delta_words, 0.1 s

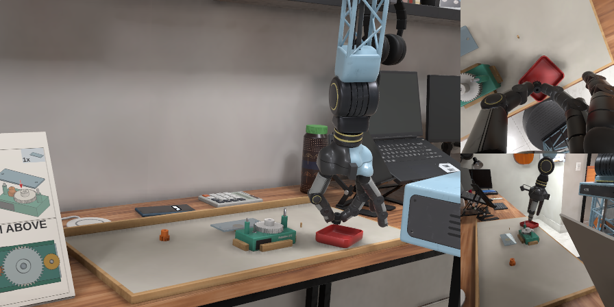R 254 336 1299, 1 95 30, 99 -5 11, 11, tips 0 -18 175, 30 94 176, 0 16 177, -30 94 176. Base. Camera 422, 1 16 99, 100 -5 0

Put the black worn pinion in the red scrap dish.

R right 2 down 4 away 1 ccw 1 close 11t500508497i500500500m500488495r500500500 B500500500
